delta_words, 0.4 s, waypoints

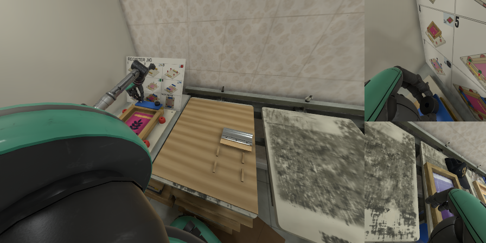R 537 336 -70, 5 100 1, 72 -4 69, 96, tips 15 -12 123, 21 106 124, 4 106 125, -13 107 122, -28 104 102. L -295 399 644, 0 100 0, 86 0 -51, 22, tips 14 -28 124, 24 -65 125, 5 -64 125, -10 -43 56, -22 -42 51. Base. Head 45 38. Camera 1288, -5 69 72, 100 8 0

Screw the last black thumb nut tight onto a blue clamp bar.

R right 0t500500500 L left 1 down 7 near 1 close 15t503465485i497521492m500517492r500501500l500500500 B500500500 E500500
